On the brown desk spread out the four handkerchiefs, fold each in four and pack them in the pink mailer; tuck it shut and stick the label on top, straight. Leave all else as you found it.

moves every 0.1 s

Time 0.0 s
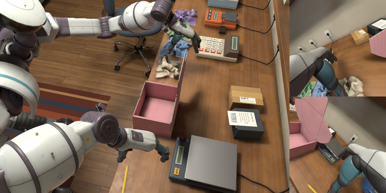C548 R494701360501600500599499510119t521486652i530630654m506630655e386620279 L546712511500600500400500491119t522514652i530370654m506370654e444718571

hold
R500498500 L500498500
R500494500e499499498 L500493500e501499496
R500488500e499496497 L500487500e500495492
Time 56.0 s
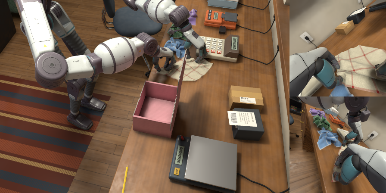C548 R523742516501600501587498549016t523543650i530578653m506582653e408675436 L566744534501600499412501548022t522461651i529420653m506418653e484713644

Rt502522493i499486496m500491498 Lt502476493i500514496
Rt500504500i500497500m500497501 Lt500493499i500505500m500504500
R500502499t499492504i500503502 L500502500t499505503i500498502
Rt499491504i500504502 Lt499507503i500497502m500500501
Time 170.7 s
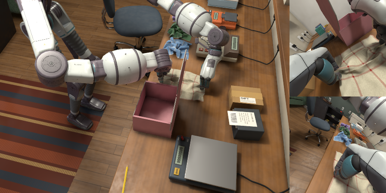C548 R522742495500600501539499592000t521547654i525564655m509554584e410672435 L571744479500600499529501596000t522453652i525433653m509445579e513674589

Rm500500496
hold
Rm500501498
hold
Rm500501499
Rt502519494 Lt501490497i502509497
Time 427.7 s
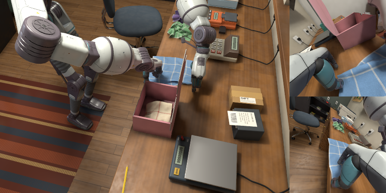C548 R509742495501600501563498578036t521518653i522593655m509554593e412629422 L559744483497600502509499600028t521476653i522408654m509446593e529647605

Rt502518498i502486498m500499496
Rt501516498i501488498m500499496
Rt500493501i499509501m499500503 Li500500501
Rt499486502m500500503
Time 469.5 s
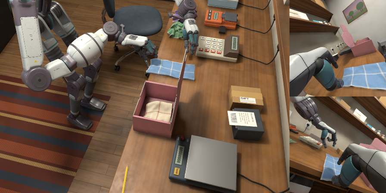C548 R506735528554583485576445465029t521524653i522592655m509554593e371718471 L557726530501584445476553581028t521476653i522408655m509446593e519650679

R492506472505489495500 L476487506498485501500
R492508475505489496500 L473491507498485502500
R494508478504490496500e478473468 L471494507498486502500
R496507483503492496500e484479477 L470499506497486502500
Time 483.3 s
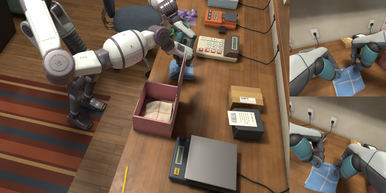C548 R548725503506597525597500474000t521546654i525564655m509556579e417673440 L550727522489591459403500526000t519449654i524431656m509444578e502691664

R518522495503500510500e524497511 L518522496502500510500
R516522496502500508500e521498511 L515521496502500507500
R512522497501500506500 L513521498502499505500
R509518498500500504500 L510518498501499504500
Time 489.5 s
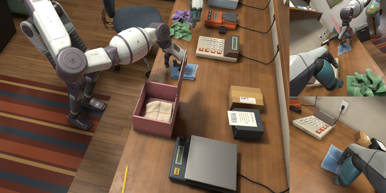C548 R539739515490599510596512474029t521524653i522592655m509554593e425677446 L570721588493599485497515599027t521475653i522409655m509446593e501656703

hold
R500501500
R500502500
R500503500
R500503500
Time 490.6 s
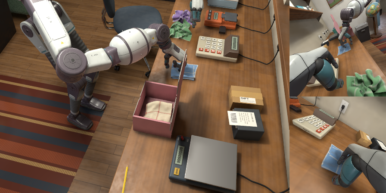C548 R539740515490599510596512474029t521524653i522592655m509554593e424678447 L570721588493599485497515599027t521475653i522409655m509446593e501656703

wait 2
R498500500i499500500
R496500501
R491500502
R487500504
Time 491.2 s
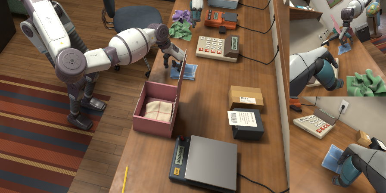C548 R537740515490599510596512474029t521524653i522593655m509554593e423678446 L570721588493599485497515599027t521475653i522409655m509446593e501656703

R483500505499499500500
R482501506
R481501506
R481501505500500501500
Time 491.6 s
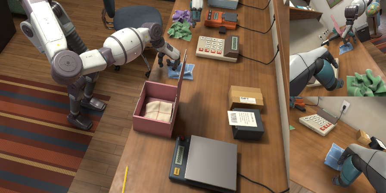C548 R529741517491599509596511475029t521524653i522593655m509554593e419679445 L570721588493599485497515599027t521475653i522409655m509446593e501656703

R480501505e490499494
R480501505500500500500
R480501505500500499500
R480501505500500499500
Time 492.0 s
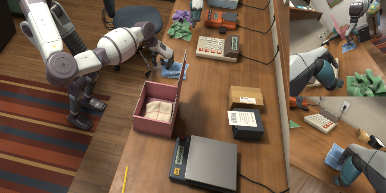C548 R521741519491599509596511475029t521524653i522593655m509554593e414680443 L570721588493599485497515599027t521475653i522409655m509446593e501656703

R480501505500500499500
R480502505499500498500
R478502506499500497500e485502495
R477502506499500496500
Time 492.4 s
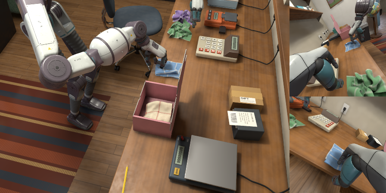C548 R513741522495600508596507474029t521524653i522593655m509554593e408681441 L570721588493599485497515599027t521475653i522409655m509446593e501656703

R479503505499499495500
R484503504498499493500
R490504503497500490500
R496504501497500487500
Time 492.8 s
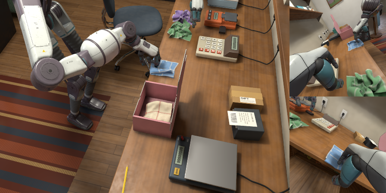C548 R506742523506600505597496475029t521524653i522593655m509554593e400684440 L570721588493599485497515599027t521475653i522409655m509446593e501656703

R499505500497500486500
R500504501496500485500e482510502
R500505501496500484500e483511503
R500505500496500484500
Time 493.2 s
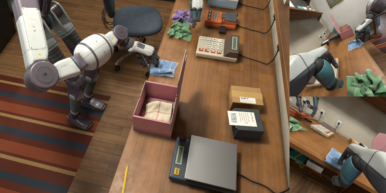C548 R507744523527596500593474476029t521524653i522593655m509554593e392689441 L570721588493599485497515599027t521475653i522409655m509446593e501656703

R500506500496500485500
R500506500496500485500
R500507500497499485500
R500507500497499484500
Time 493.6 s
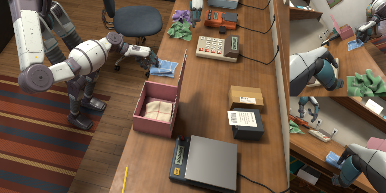C548 R508745523547588495586453478029t521524653i522593655m509554593e384694444 L570721588493599485497515599027t521475653i522409655m509446593e501656703

R501507500496500484500e485512509
R501507500496500485500
R502507500497500486500
R501507500497500488500
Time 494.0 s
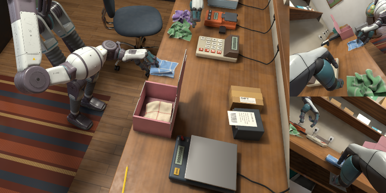C548 R509748523564576490574435481029t521524653i522593655m509554593e379699448 L570721588493599485497515599027t521475653i522409655m509446593e501656703

R501505500498500491500
R501503500499500495500
hold
R500501500500500499500
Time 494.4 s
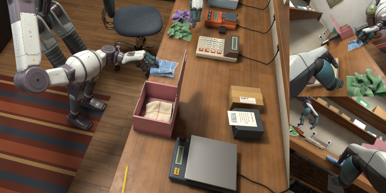C548 R510749523571570489568428483029t521524653i522593655m509554593e377701450 L570721588493599485497515599027t521475653i522409655m509446593e501656703

hold
hold
R500499500500500502500t500498500i500502500
R501499499501500503500
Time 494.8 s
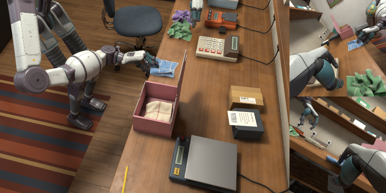C548 R509749523571570489568429483030t521523653i521593655m509554593e377701450 L570721588493599485497515599027t521475653i522409655m509446593e501656703

R502498499501501505500i500502500
R502498499502501506500t501498500
R503497500502500507500t501497500i500502500e508494494
R503497499502500507500
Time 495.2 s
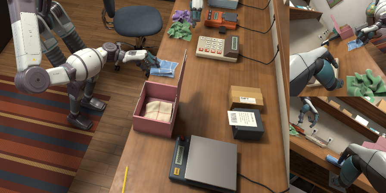C548 R510748522565576490573435480034t522521653i521595655m509554593e379700449 L570721588493599485497515599027t521475653i522409655m509446593e501656703

R504497499502500507500
R505497498501500507500
R504497499501500506500
R503498500501500504500
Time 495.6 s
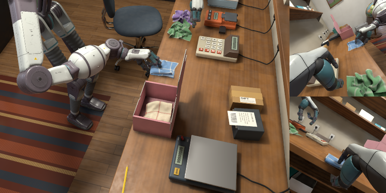C548 R512747522557582492579442479036t522519653i522596655m509554593e382698447 L570721588493599485497515599027t521475653i522409655m509446593e501656703

R501500500501500502500
hold
hold
hold
R500501500499500499500t500501500i500499500
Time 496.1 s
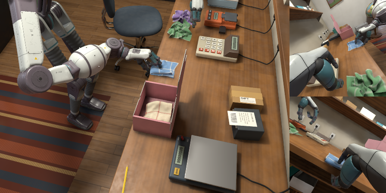C548 R512747522556583493580444479036t522519653i522596655m509554593e383698447 L570721588493599485497515599027t521475653i522409655m509446593e501656703

R499502500499500497500t500502500i500498500
R497503501499500495500i500499500
R496503501499500494500t500505500i500495500m500500499
R496504501498500493500t500501500i500499500m499500500
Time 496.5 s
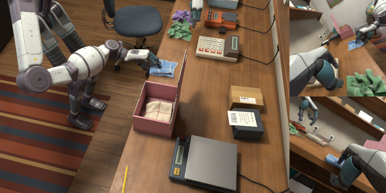C548 R511748522561579491577439480032t522522653i521595655m509554592e380699448 L570721588493599485497515599027t521475653i522409655m509446593e501656703

R496503501498500493500t500501500i500497500e494504504
R496503501498500493500t500507499i501491499m500500498e495503503
R497502501498500493500t500501500i500498500m500500501
R497503502499500495500
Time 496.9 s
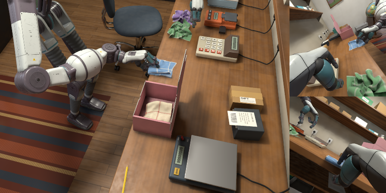C548 R510748522569572489570431482026t522526653i522592655m508554591e378701450 L570721588493599485497515599027t521475653i522409655m509446593e501656703

R498502501499500496500
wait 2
R500500500t500499500
hold
Rt500501500i500497500
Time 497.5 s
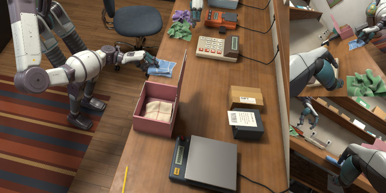C548 R509749523571569488567428482030t522523653i521594655m508554593e377702451 L570721588493599485497515599027t521475653i522409655m509446593e501656703

R499499500t500504500i501494500
hold
R498498501t500504500i501494500
R498498501t500503500i501494500
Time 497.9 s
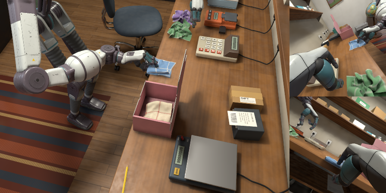C548 R509748523571569488567428482023t522528653i523589655m508554593e376702450 L570721588493599485497515599027t521475653i522409655m509446593e501656703

R498498501t499503500i500494500
R498498500t499503500i500493499
R498498500t500503500i501493499
R498497500t501504500i501493500
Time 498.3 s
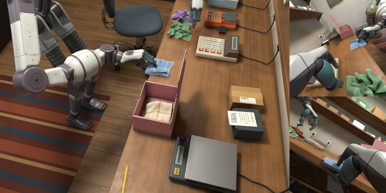C548 R508747523571569488567428482017t521531653i523583655m508554593e376701450 L570721588493599485497515599027t521475653i522409655m509446593e501656703

R499496501t500504500
R499495501t500504500i500495500
R499494500t500504500i501493500
R500492499t500504500
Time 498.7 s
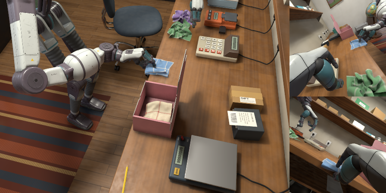C548 R507745523571569488567428482008t522536653i524576655m508554593e375701450 L570721588493599485497515599027t521475653i522409655m509446593e501656703

R501492499t500504500i501494500
R501492500t500504500i501494500
R501492500t500504500i501494500
R502491500t499504500i500494500e504496496
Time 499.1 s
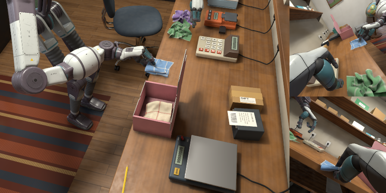C548 R508741523571569488567428482002t522540653i525570656m508554593e375700449 L570721588493599485497515599027t521475653i522409655m509446593e501656703

R503492499t499505500i500493499
R503493499t500506500i501492498
Rt500506500
Rt500506500
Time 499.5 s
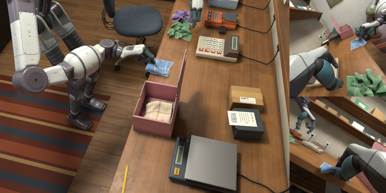C548 R509739523571570488567428482000t521544654i525565655m508554593e377699448 L570721588493599485497515599027t521475653i522409655m509446593e501656703

Rt500507499i500497499
Rt501505498i500497499
Rt502511497i502490497m500500497
Rt502517494i503484494m501499496
Rt502519493i503482493m501499496
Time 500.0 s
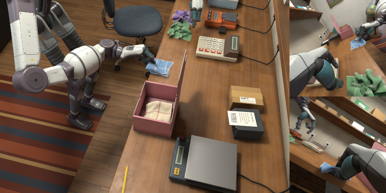C548 R509739523571569488567428482000t521546654i526565655m508554591e377699448 L570721588493599485497515599027t521475653i522409655m509446593e501656703

Rt502520493m500500496
Ri503482493m500500496
R500499500m500500496
R502495499501500501500m500500496
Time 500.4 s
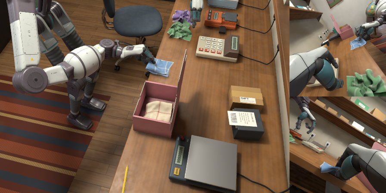C548 R509739523571569488567428482000t521546654i526565655m509554586e377699448 L570721588493599485497515599027t521475653i522409655m509446593e501656703

R504490499501499503500m500500496
R507482498501499506500m500500496
R509475497502498509500m500501497e515483487
R512467495503498511500m500501498e521477483
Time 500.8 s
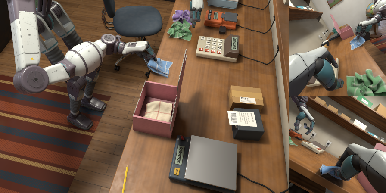C548 R511732522566575491573434482000t521547654i526565655m509554581e380695445 L570721588493599485497515599027t521475653i522409655m509446593e501656703

R513464494503498513500m500502498e524473481
R512463493502495513500e523468479
R510461491501492512500e520461476
R509461487501491512500e516455474
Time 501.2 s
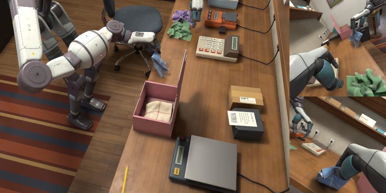C548 R515717519552585497584448486000t521547654i526565655m509556579e389682436 L570721588493599485497515599027t521475653i522409655m509446593e501656703

R508461484501491512500e514451474
R507463482501490512500
R506466481501490512500
R506471480501490512500
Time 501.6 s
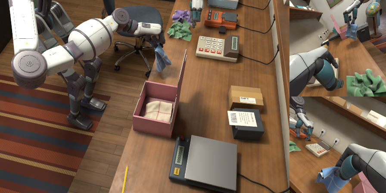C548 R517702513537593504593463498000t521547653i526565655m509556579e393662426 L570721588493599485497515599027t521475653i522409655m509446593e501656703

R505476480500490511500
R504481479499488508500
R504484479499487506500
R503486477498486505500e494465490
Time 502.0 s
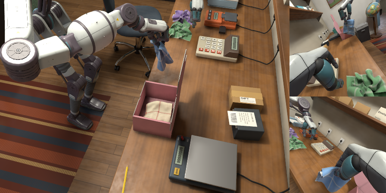C548 R518694505524597507596475515000t521547653i527565655m509556579e393646420 L570721588493599485497515599027t521475653i522409655m509446593e501656703

R502487476498486505500
R502489474498487505500
R501491474498487505500
R501491473498486505500
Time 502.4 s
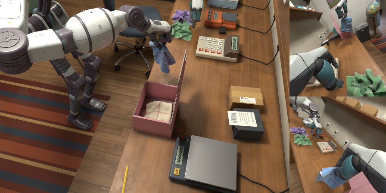C548 R518689494516598507592482535000t521547653i527565655m509556579e390634417 L570721588493599485497515599027t521475653i522409655m509446593e501656703

R500492473498486505500
R500494472498486505500
R499495471498486505500
R499496470498486504500e501493499
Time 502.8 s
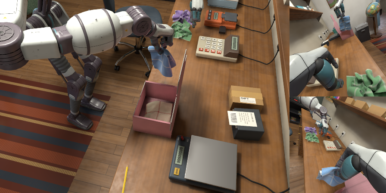C548 R518686483508599507584489553000t520547653i527565655m509556579e390630416 L570721588493599485497515599027t521475653i522409655m509446593e501656703

R498498469498486504500
R497501467498486503500
R497501464498485502500
R497502461497485501500
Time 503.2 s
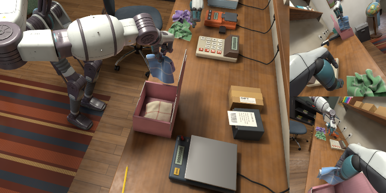C548 R516685469503600505571494570000t520547653i527565655m509556579e390630416 L570721588493599485497515599027t521475653i522409655m509446593e501656703

R496502460497485501500
R495503459498486502500e505500501
R495503459498486502500e507498501
R495504461497485501500e510499502
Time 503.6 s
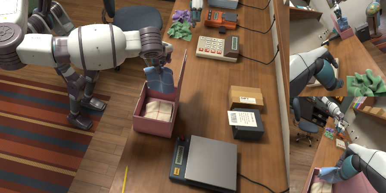C548 R514686451501600503555497583000t520547653i527565655m509556579e391630417 L570721588493599485497515599027t521475653i522409655m509446593e501656703

R495506465497485501500e511500502
R495509469498488501500t503518494
R494515472498491502500
R495520476499493501500
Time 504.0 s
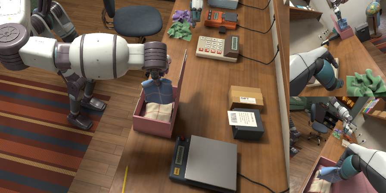C548 R512690438500600501539499592000t520547653i527565655m509556579e394631417 L570721588493599485497515599027t521475653i522409655m509446593e501656703

R496524482499495501500
R497521488499497501500
R498513493499498500500
R499505497
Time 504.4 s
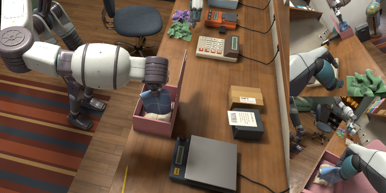C548 R510698432500600501534499594000t520547653i527565655m509556579e396635418 L570721588493599485497515599027t521475653i522409655m509446593e501656703

hold
hold
hold
hold
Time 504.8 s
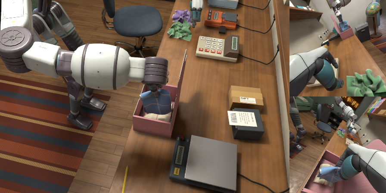C548 R510699432500600500534500594000t520547653i527565655m509556579e396635418 L570721588493599485497515599027t521475653i522409655m509446593e501656703

hold
hold
hold
hold
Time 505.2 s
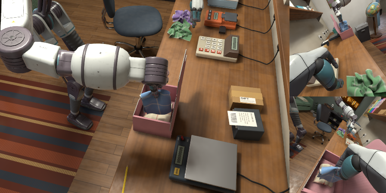C548 R510699432500600500534500594000t520547653i527565655m509556579e396635418 L570721588493599485497515599027t521475653i522409655m509446593e501656703

R500502500499500501500
R500504499498501501500
R499506499496502502500
R498508498494503503500
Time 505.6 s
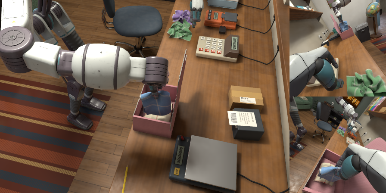C548 R510700431498600497535503594000t520547653i527565655m509556579e396635418 L570721588493599485497515599027t521475653i522409655m509446593e501656703

R498511498492503505500
R499513498491504505500e506495501
R499515498491504505500e506495501
R499515498491503505500e506496501
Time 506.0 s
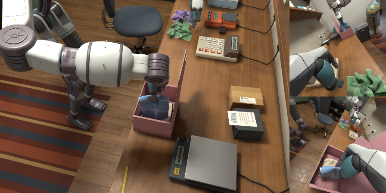C548 R509705430491598485539517590000t520547653i527565655m509556579e398633418 L570721588493599485497515599027t521475653i522409655m509446593e501655703

R498517499492502505500
R500515498492502504500
R500515498492501503500
R499517498493500503500
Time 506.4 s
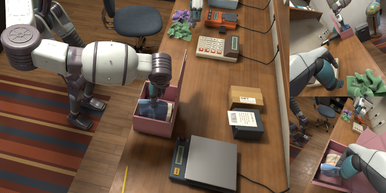C548 R508712428484595474540530586000t520547653i527565655m509556579e401634419 L570721588493599485497515599027t521475653i522409655m509446593e501656703

R499516499494500502500
R501515501495500502500
R502514506
R504513510
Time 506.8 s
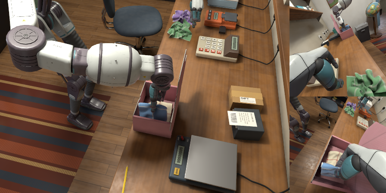C548 R509719429481593468539537584000t520547653i527565655m509556579e404635420 L570721588493599485497515599027t521475653i522409655m509446593e501656703

R504512511501500499500
R504511511502500499500
R504511511504500498500e502504502
R504510512505500497500
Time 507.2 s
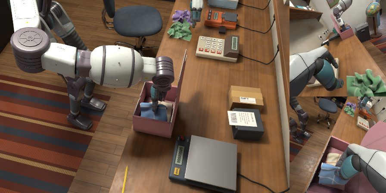C548 R510724434482594471540534585000t520547653i527565655m509556579e405638421 L570721588493599485497515599027t521475653i522409655m509446593e501656703

R504510511505500497500
R504511511506500498500
R504510510506500497500
R504510511507500497500
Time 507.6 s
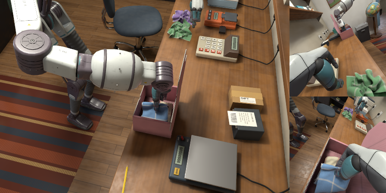C548 R513728439486597479541525588000t520547653i527565655m509556579e405641422 L570721588493599485497515599027t521475653i522409655m509446593e501656703

R503511510507500496500
R503511509508500496500
R502511508508500496500
R503509507507500496500
